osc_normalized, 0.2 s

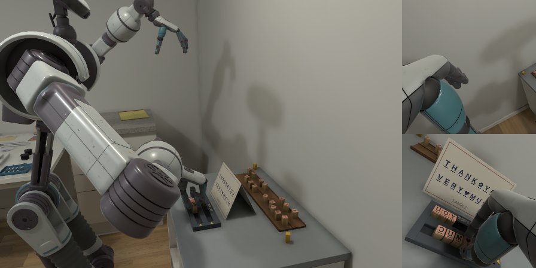R 454 -136 48, 3 -1 -100, 100 -8 3, 4, tips 22 41 153, 24 74 155, 8 55 79. L 480 462 584, 0 0 -100, -100 0 0, 119, tips 21 14 152, 30 -130 154, 6 -130 154. Base. Camera 278 -1092 619, 20 93 -30, 97 -22 -3

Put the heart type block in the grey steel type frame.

[0.001, -0.003, -0.021, 0.000, 0.000, 0.000, 0.94, -0.009, -0.041, 0.009, -0.003, 0.042, 0.010, 0.000, -0.006, 0.000, 0.000, 0.000, 0.000, 0.000, 0.000, 0.000, -1.00, 0.000, 0.000, 0.000, 0.000, 0.000, 0.000, 0.000, 0.000, 0.000, 0.000, 0.000, 0.000]
